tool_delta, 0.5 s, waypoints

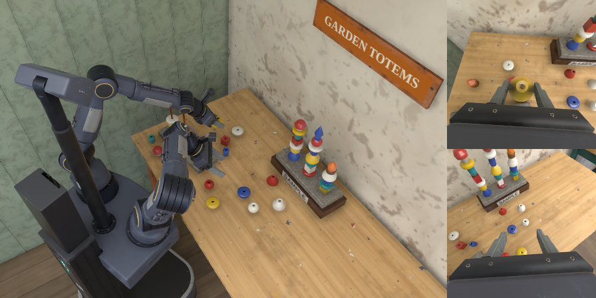R -11 1152 897, 64 77 2, 2 0 -100, 64. L -25 1221 1187, 54 78 31, 49 0 -87, 53. Base. Camera 1428, 0 76 65, 100 0 0

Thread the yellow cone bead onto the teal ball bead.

R500500499 L466406365500501499491 B500500500
